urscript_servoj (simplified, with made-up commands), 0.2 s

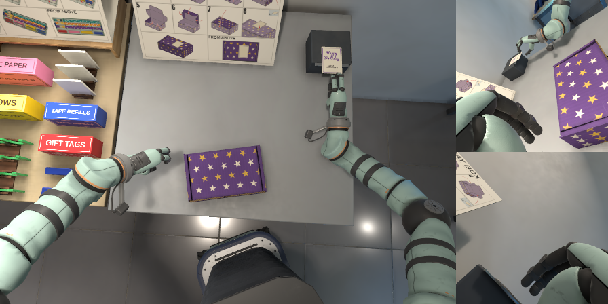R joints 30 45 -55 60 -51 -69 160, 596 -445 860, 82 -35 -46, 42 -18 89, 22, tips 13 22 104, 18 56 105, 3 57 106. L joints 104 44 -130 85 7 25 76, 523 94 946, 3 -8 -100, -26 96 -9, 22, tips 13 -22 105, 17 -57 105, 3 -57 105. Torso joints 305. Base. Camera 347 -28 1745, 18 -6 -98, -35 -94 0
right: servoj([0.5205, 0.7920, -0.9565, 1.0553, -0.8823, -1.2049, 2.7933])
right: rq_move(187)
right: set_thumb([0.013, 0.022, 0.104])
right: set_index([0.018, 0.056, 0.105])
right: set_middle([0.003, 0.057, 0.106])
left: servoj([1.8229, 0.7614, -2.2700, 1.4887, 0.1295, 0.4435, 1.3187])
left: rq_move(185)
left: set_thumb([0.013, -0.022, 0.105])
left: set_index([0.017, -0.057, 0.105])
left: set_middle([0.003, -0.057, 0.105])
set_torso([0.305])
set_base([0.000, 0.000, 0.0000])

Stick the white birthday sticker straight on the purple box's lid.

right: servoj([0.5755, 0.7577, -0.9725, 0.9394, -0.9110, -1.1542, 2.8322])
right: rq_move(185)
right: set_thumb([0.012, 0.023, 0.105])
right: set_index([0.018, 0.056, 0.106])
right: set_middle([0.003, 0.056, 0.106])
left: rq_move(184)
